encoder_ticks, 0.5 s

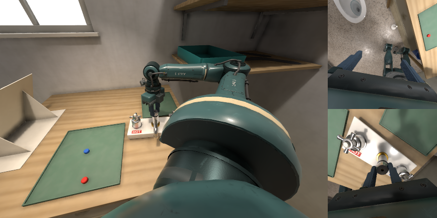R joints 54 96 -52 120 -86 90 31, 324 -429 950, -1 0 -100, -10 -99 0, 33. L joints -5 125 37 118 -45 96 -136, 307 281 1163, 0 0 -100, 0 -100 0, 110. Torso joints 363. Base. Head -61 38. Camera 72 -76 1304, 39 -69 -61, -87 -49 0
2663,3135,1453,3409,1070,3075,2400,33,1987,3469,2474,3386,1534,3144,499,110,363,0,0,2048,1360,2479

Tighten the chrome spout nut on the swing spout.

2728,3131,1390,3410,1060,3077,3118,0,1986,3469,2474,3386,1534,3143,498,110,364,0,0,2048,1360,2479
